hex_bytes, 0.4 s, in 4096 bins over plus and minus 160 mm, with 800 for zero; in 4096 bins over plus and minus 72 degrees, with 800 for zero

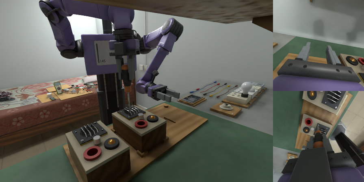R -40 106 492, 2 100 -1, -95 2 32, 30. L 161 235 597, 63 6 -77, -77 0 -63, 54. Camera 1184, -1 32 95, 100 4 0

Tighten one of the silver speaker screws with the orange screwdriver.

7E07FF8027FB80DCFDFF58007FF8008008008006DB
